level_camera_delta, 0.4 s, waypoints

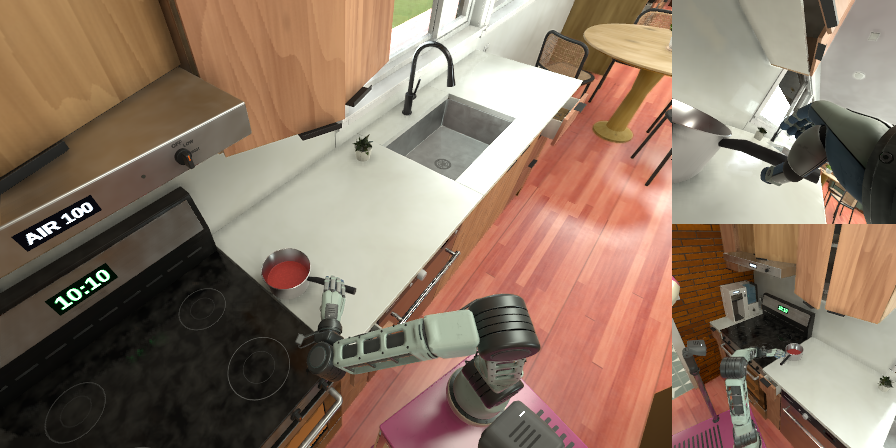R -42 910 531, -5 58 82, 16 -80 58, 58, tips 12 4 104, 18 74 106, 3 75 105, -10 76 102, -23 77 91. Camera 1946, -1 76 66, 100 2 0

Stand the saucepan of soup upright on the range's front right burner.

R505530550500500500484t500509500i500492499m500491500r500491500l501489501
